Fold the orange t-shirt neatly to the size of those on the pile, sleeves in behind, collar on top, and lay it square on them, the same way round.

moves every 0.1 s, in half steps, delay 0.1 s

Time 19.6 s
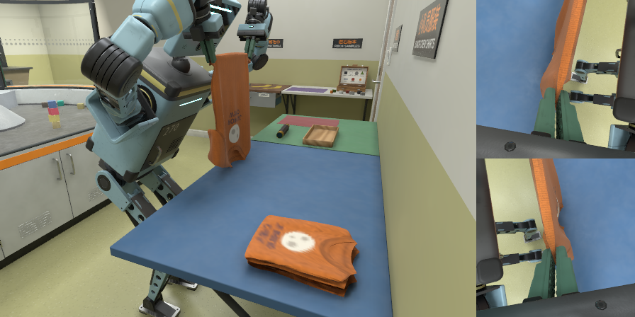C521 R478508487519586547593500463005e432511414 L507508556481586453407500538004e522512639

R497486502 L497486502
R498496501502500499500
L500500500498500501500
L500500500
hold
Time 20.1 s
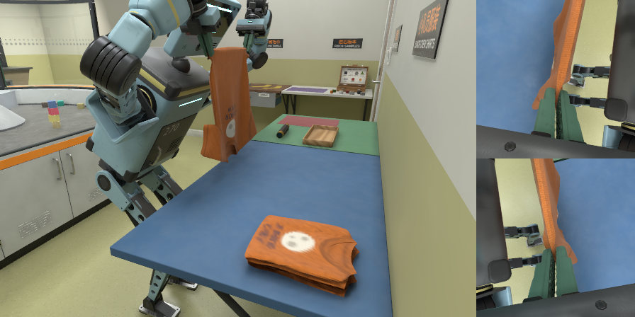C521 R477506487520585549593500463005e432510414 L507506556480585451407499538004e522512639

hold
hold
hold
hold
hold
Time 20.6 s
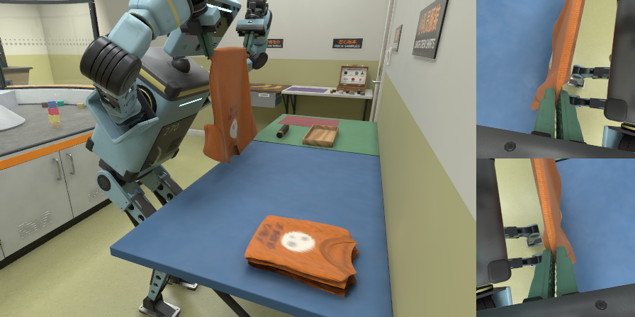C521 R477506487520585549593500463005e432511414 L507506556480585451407499538004e522512639

hold
hold
hold
hold
hold
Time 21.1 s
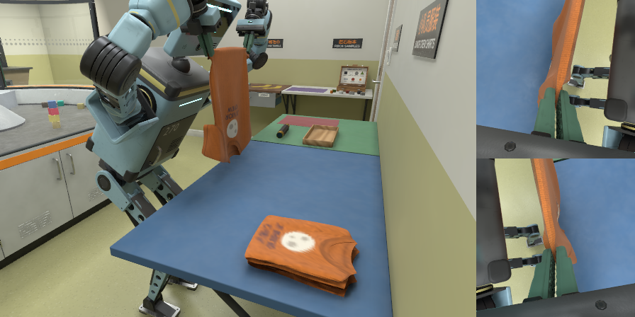C521 R477506487520585549593500463005e432511414 L507506556480585451407499538004e522512639

hold
hold
hold
hold
hold
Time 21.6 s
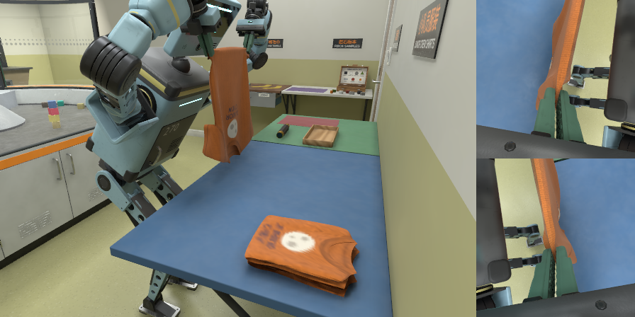C521 R477506487520585549593500463005e432511414 L507506556480585451407499538004e522512639

hold
hold
hold
hold
hold
hold
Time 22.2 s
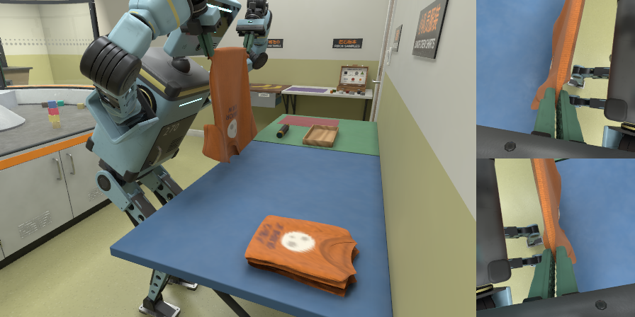C521 R477506487520585549593500463005e432511414 L507506556480585451407499538004e522512639

hold
hold
hold
hold
hold
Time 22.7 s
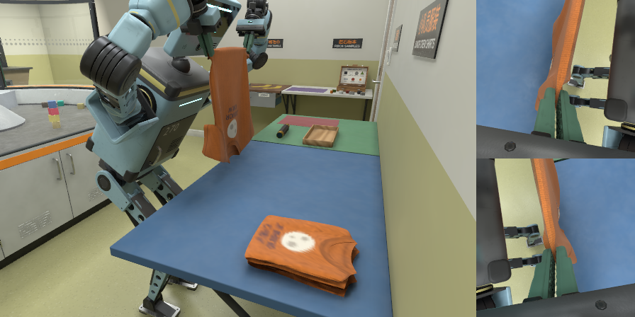C521 R477506487520585549593500463005e432511414 L507506556480585451407499538004e522512639

hold
hold
R507504496498500501500 L508504498502500499500
R517508493 L517508493
R528514488497500499500 L528514488502500499500
R536518486496500500500 L536520486503500498500
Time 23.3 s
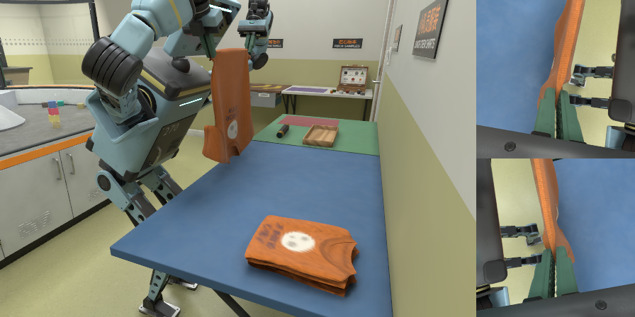C521 R481507486520585548593500463005e433511414 L510507555480585452407500538004e523513638

R539524484495500503500 L541526483505500497500
R543530482495502503500 L543530482505500497500
R543536482494502501500 L543536482505500497500
R541540483492500502500 L539538484507500496500
R538542482493500504500 L538542485507500496500
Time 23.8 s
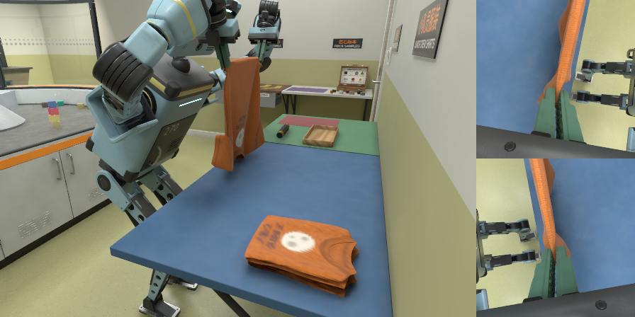C521 R492516482518588543593500462005e439514415 L521516550482588457408500538004e526516633

R538544482493500504500 L538544485507498496500
R538544482492500502500 L538546485507500496500
R538544482492500502500 L536544486507500496500
R538544482492500502500 L536544486507500496500
R539542484491500501500 L538542485509500495500e506506487
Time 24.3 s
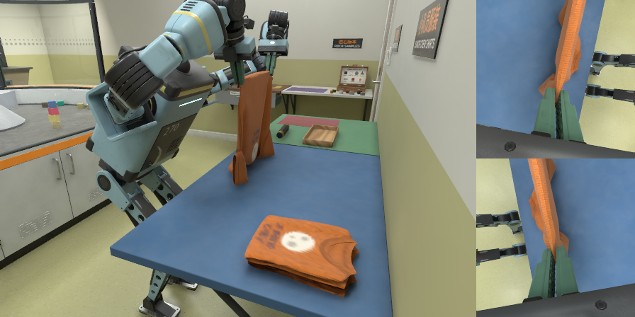C521 R504529477515592536593500462005e444519415 L532529546485592463407500538004e529521630

R539542484491500501500 L539542484509500495500
R538542482491500501500 L538540485508498493500
R538544482489502502500 L538542485508498493500
R539542484488502500500 L539544484508498493500
R539542484490502499500 L539544484507498492500
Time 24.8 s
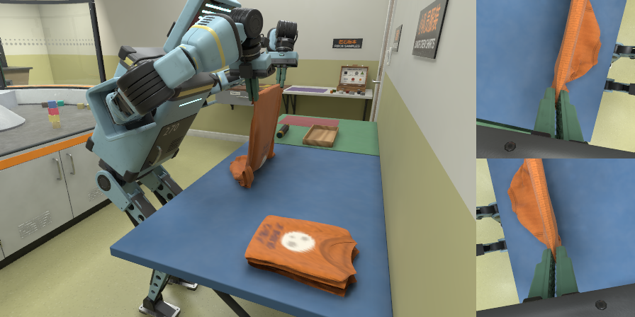C521 R513539473514595529592497462005e449522417 L542539542490595470407502537004e532523625

R538542482490502499500 L539542484507500492500
R540542481488502500500e517506509 L539542484507500492500
R539542484488500500500e518504511 L538542485507498492500
R535538484490500499500 L537540488507498492500
R530534487490502499500 L532532488505498493500e504502484
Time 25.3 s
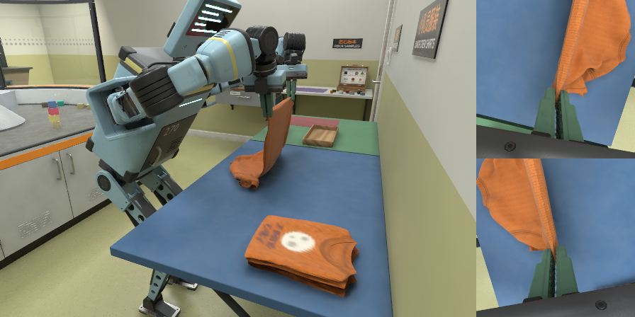C521 R524550469515597520592494461005e454525420 L552551538497597476407506537004e534527620

R522526490 L524524489503498494500
R515516494495502499500 L515516494
R507508496 L508510498502500496500
R503502498
hold
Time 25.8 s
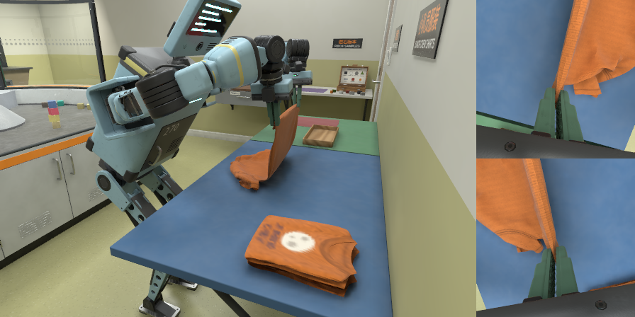C521 R528554467516598515591491460005e456526421 L556555536501598478407509536004e534527618

R500500500
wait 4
R505506497 L505506497
R515514494497500499500 L515514494501500497500
R525524490493500500500 L525524490504500495500
R531530486492500498500 L532530488505498493500
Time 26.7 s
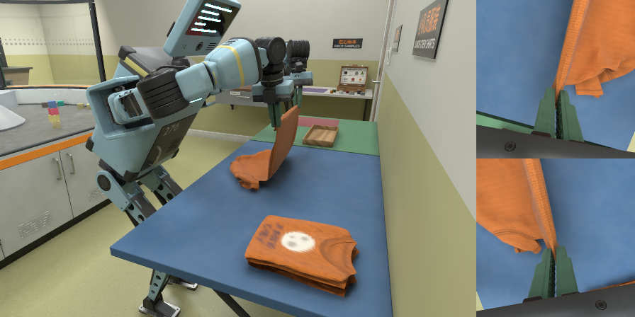C521 R531557466516598513591490461005e458527422 L559557535503598479407510536004e535528616

R538538482491500496500 L538538485505498493500
R542542480489500497500 L543542482504498491500
R545544481489500497500 L545544481504500491500
R545544481491500496500 L545544481504500491500e505510472
R545544481491502496500 L546544483506498490500e504508470
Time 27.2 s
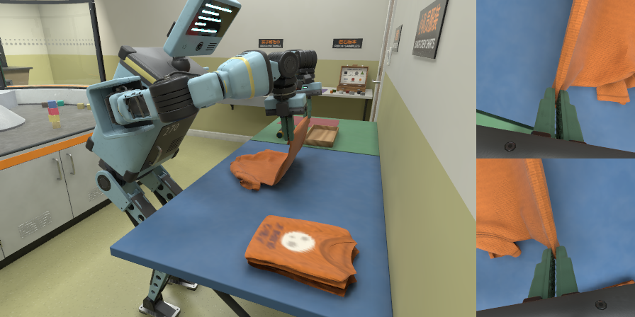C521 R541567462519598505591485462005e464531425 L569567531509598483408515536004e536532609

R545544481491502496500 L545542481504498491500e504512470
R545544481491500496500 L545542481502500492500
R545542481491500496500 L546542483501500490500
R545544481493500495500 L545544481503500489500
R545542481493500495500 L545542481503500489500
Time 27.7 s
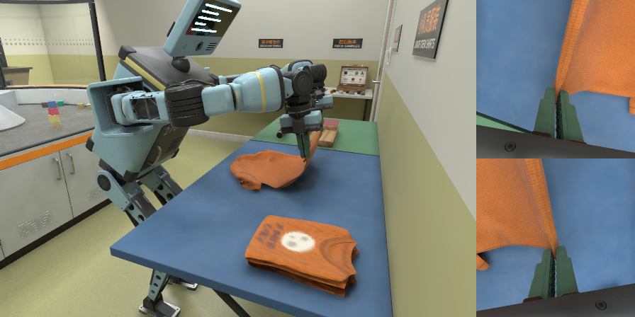C521 R553579457522598497590479462005e470536431 L581579526517598486409521535004e537537601

R544544479493500495500 L545544481502500492500
R545544481493500495500 L546542483502500492500
R545544481493500495500 L546542483502500492500
R543542482493500495500 L546540483500500493500
R538538482494500494500 L541538483500500493500
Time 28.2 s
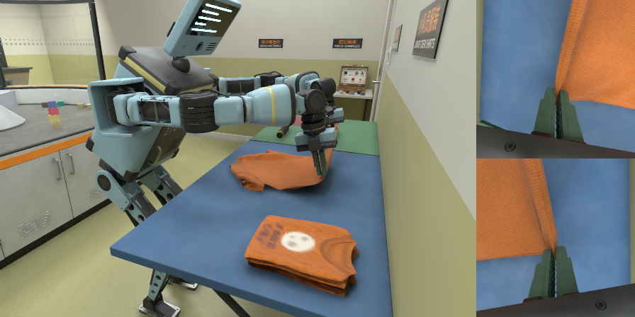C521 R565591452525596491589473464005e477542439 L593591521524596488410526536004e537543590

R533532485495500496500 L536532486500500493500
R525524488 L526524489500500493500
R518516492498500497500 L519516493
R509508495 L510508497
hold
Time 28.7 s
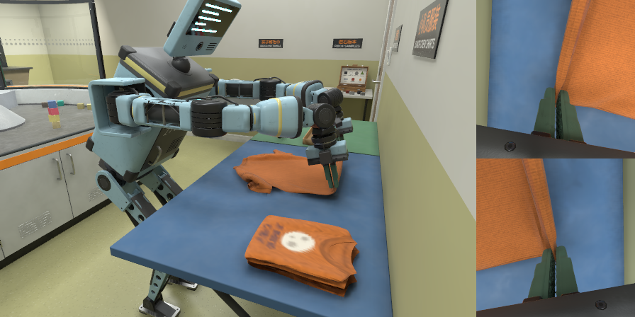C521 R573598449529595489588469465005e480545444 L601598518528595488412530536004e535546583

R500500500
hold
R500500500500500500507 L500500500500500500507
R502500499
R504500500500500500527 L502500499500500500526
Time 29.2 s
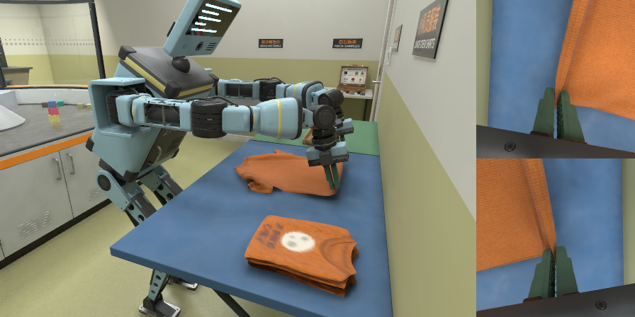C521 R573598449529595489588469465005e480545444 L601598518528595488412530536011e535546583

L504498500
R504498500498502501540 L503498498499500498520
R503496498498502501537 L502496499
R503490501500500500527 L501492502500498500504
R500472500502500503500 L500472500502498503500
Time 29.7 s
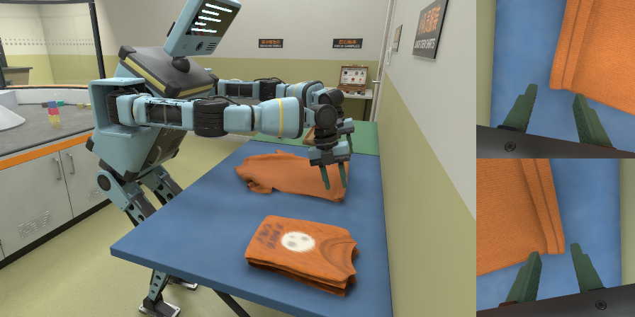C521 R574597449528595488588470464050e482545446 L602597518528595489411531535049e535546583

R497452499503500510500 L497450499505500509500
R495440503504500511500 L495438503504500511500
R490438503504500511500 L491440505504500511500
R483444503504500511500 L485444511504500511500
R473448502504500511500 L479448516506500510500
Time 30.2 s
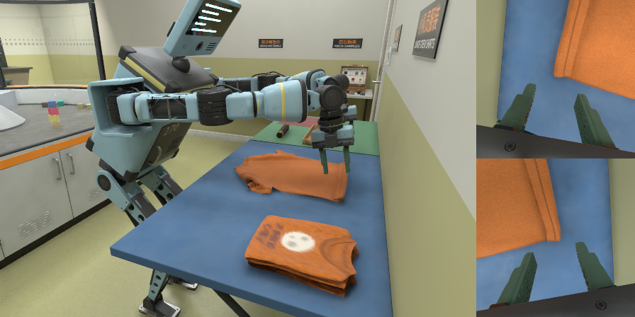C521 R571581449518598492591480463050e484537452 L599581519519598492409520537049e533538576

R462452501506500510500 L473452525506500510500e504466523
R454454504506502510500 L464456530504500511500
R451462503503502510500 L463462535504498511500
R454468504503500510500 L465468532503498510500
R462478501 L471480526502500508500
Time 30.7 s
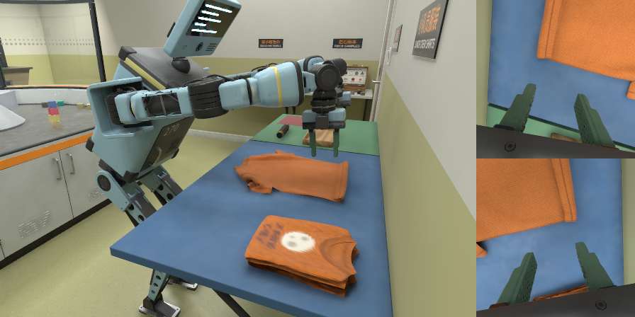C521 R560571450510599495592489462050e479532444 L591571527511599496408512537049e535531585

R471486503503500505500 L478488517
R485494502 L489494509502500503500
hold
hold
hold
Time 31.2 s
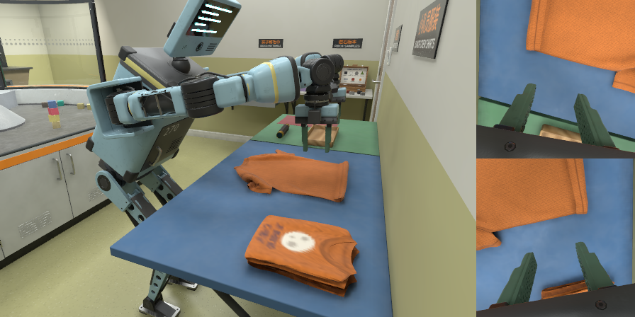C521 R556570450508600497592491462050e477531441 L588569529508600497408509537049e535531589

B501500500
B510500500
B524500500
B535500500
B536500499
B525500499
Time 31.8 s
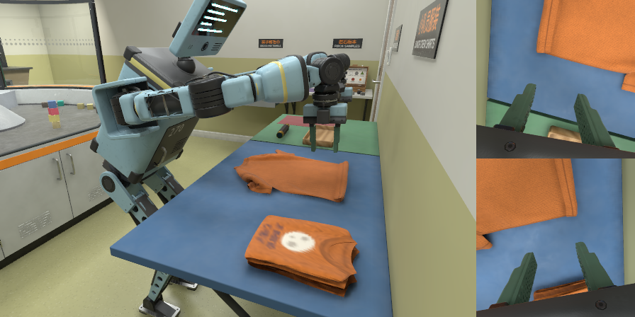C521 R568570445508600497592492462050e488531436 L600570524508600497408508537049e547531584

hold
L489490504499500498500
hold
hold
hold
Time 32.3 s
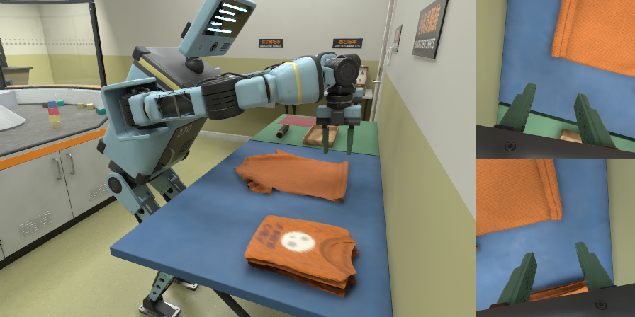C521 R569569445508600497592491462050e490531435 L601569523508600497408509537049e549531583

L502502499
hold
hold
hold
R503508505 L499508494
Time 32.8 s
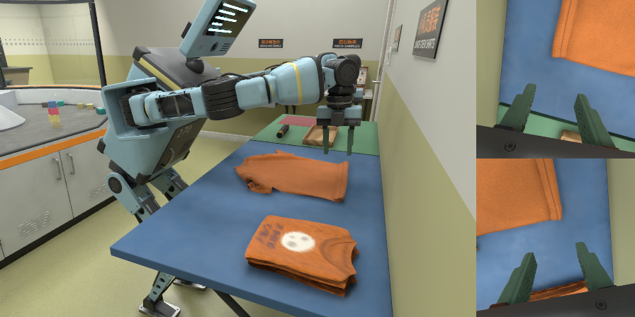C521 R570570444508600497592491462050e490531435 L601569523508600497408509537049e549531583

R503518510500500500494 L494518490500500500495
R507530517 L491530484
R510540522500500500493 L491540480500500500494
R512548528 L488548472
R513552530500500500495 L486554469500500500494
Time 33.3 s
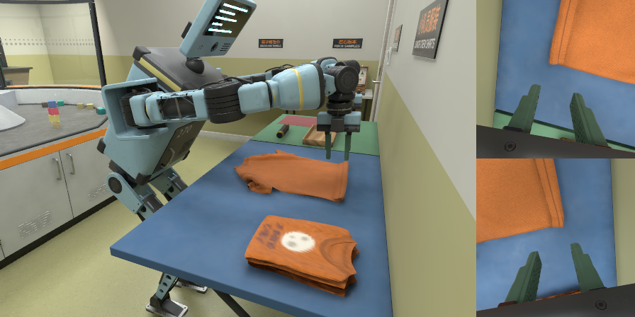C521 R572578449508600497592491462038e492535437 L599578518508600497408509537038e549535581

R514556531 L484554468
R514556531500500500494 L484556468500500500494
R513556534 L486556469
R514554531500498500496 L486554469500502500496
R512548528 L486548471e495518480
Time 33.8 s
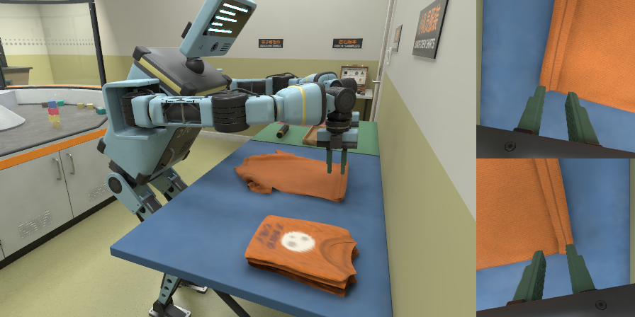C521 R575592457508600497592492462023e496542442 L596592511508600497408508537022e549543576

R510542525 L489542476
R508532518 L492532482
R505522513 L493524488
R504510507 L496512493
R501504502499500498497 L499504498500500500497
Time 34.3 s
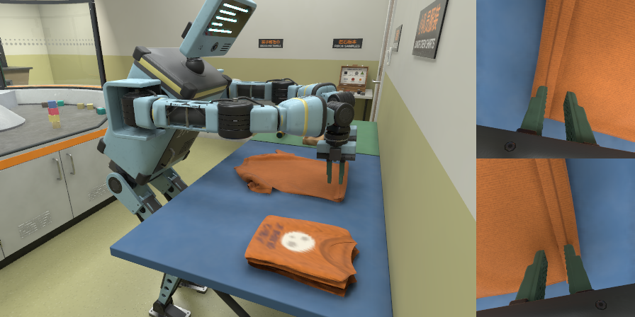C521 R577601462508600497592492463023e498546445 L593601505508600497408508538022e548547572

hold
L500500500
hold
hold
R499500498 L501502502
R497504495 L502504503
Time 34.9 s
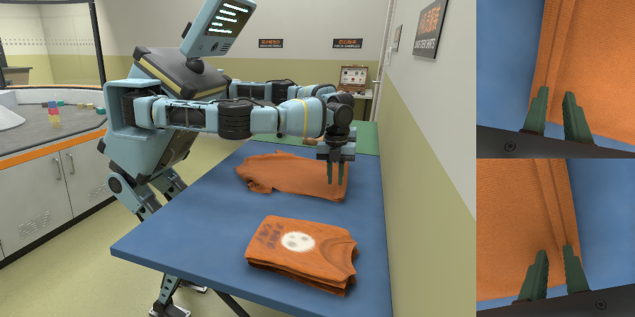C521 R577601462508600496592491463020e498546445 L593601505508600497408508538019e548547572

R495508491 L503508505
R494512490503500501500 L501512506
R494514485 L502514508
R492516482 L503516510
R493514483 L503514510
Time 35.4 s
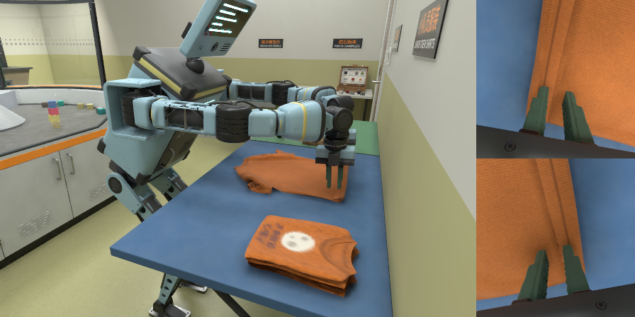C521 R575605458508600497592492463020e496548441 L594605507508600497408508538019e548548574

R495512487 L503512510497500499500
R497508490 L502508508
R496506493 L502506503500500500500
L501504502
hold
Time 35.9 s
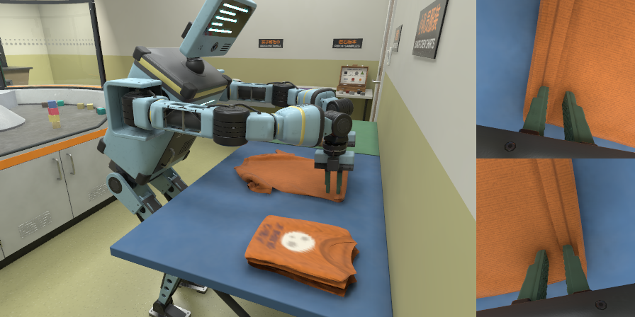C521 R574606456508600497592492463020e495549439 L595606509508600497408509538019e549550576

hold
L500500500
hold
R500502500
L500502500
R500504500 L500504500
hold
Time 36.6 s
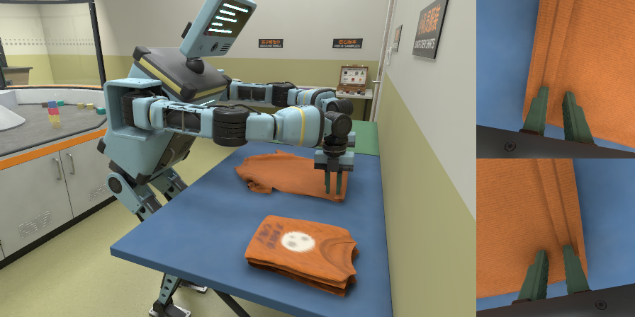C521 R574606456508600497592492463020e495549439 L595607509508600497408509538019e549550576

R500504500 L500502500
R500504500 L500502500
L500504500
R502504499
L502502499
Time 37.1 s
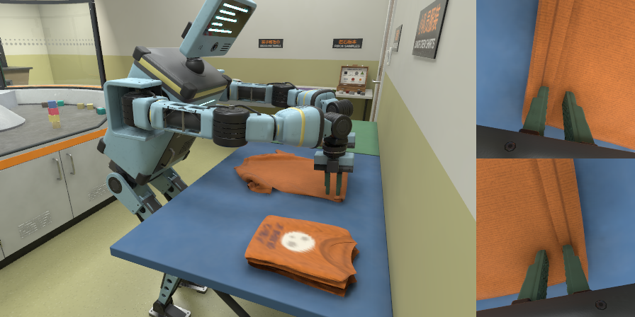C521 R574607456508600497592492463020e495550440 L595607509508600497408509538019e549550576

R500504500 L502502499
hold
L500502500
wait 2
R502502499500502500508 L502502499500500500508
R505502497 L505502497
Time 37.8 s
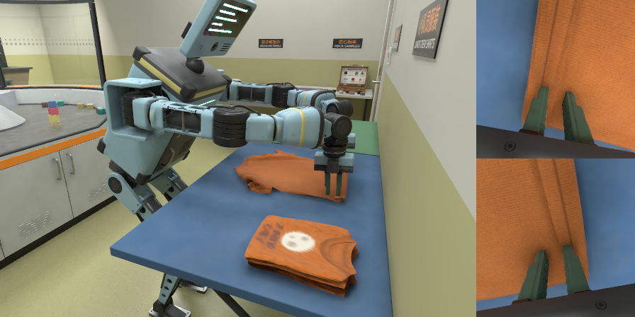C521 R574608456508600497592491463020e495550440 L595608509508600497408509538019e549550576

R507502496501500502515 L507502496501500502513
R508502498 L508502498
R508502498501500502522 L508502498501500502507
R507502496 L510500497
R507502496499500503507 L509502495500500500507
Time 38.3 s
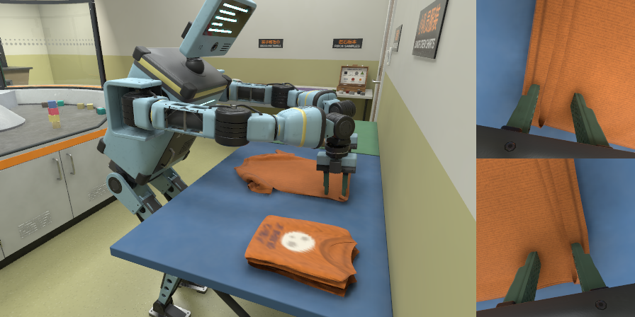C521 R576607456507600498592493462042e497550443 L596608508507600497408507537041e548551572

R510502497 L509502495
R510502497500500500507 L508502498500500500507
R510502497500500500500 L508502498501500502500
R507502496501500502507 L507502496501500502507
R507502496 L510500497
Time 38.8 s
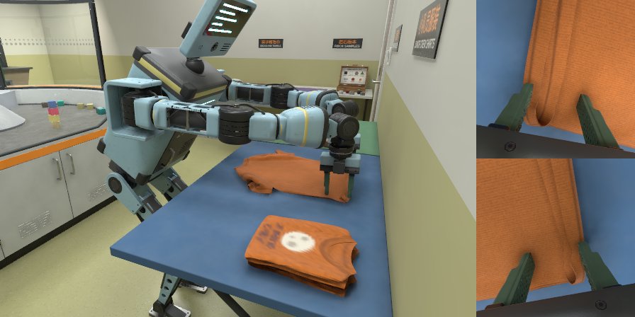C521 R578607455505600499592495462062e499550448 L599608507505600497408506538062e546551568

R508502498500500500507 L510502497500500500507
R510502497 L510502497
R510502497500500500507 L509500495500500500507
R510502497 L509500495
R509502495501500502507 L510502497500500500507
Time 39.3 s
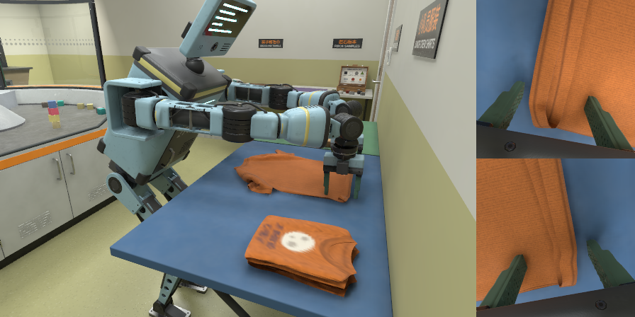C521 R580607454505600499592495462077e501550453 L600608506505600497407505538076e544551562

R507502496 L510502497
R506502499
L503502498502500499500
hold
R502502499
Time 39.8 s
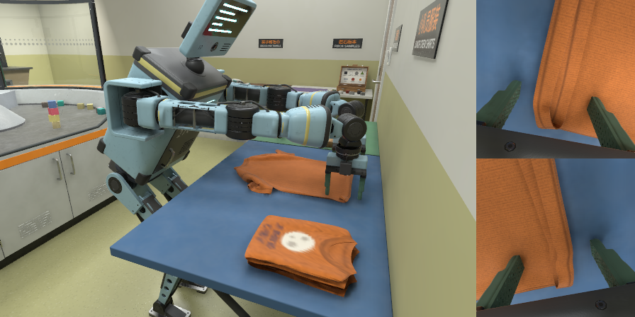C521 R582608454504600500593496462084e502550458 L602608506504600498407504538083e541550557

hold
R502500499 L503498501
R499496498497500499500 L501494502
R499488498497500499495 L498488501500500500495
R496482498 L497482502
R492484498499500498488 L494484506499500498490
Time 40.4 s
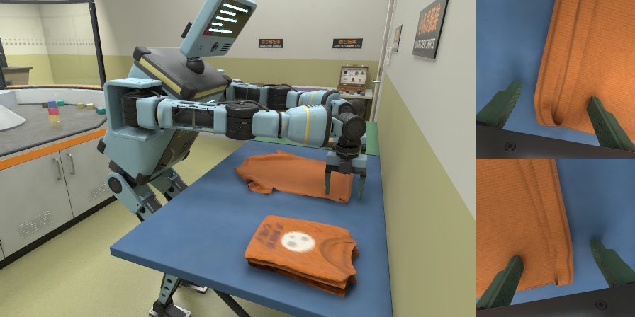C521 R581606453504600498593496462079e502549455 L602606506504600498407505538078e542549559

R486490496 L492490509
R481494495500500500481 L489496513500500500482
R476498491 L486498515499500503500
R472500488501500502476 L485500518500500504477
R471500489502500503500 L485502518
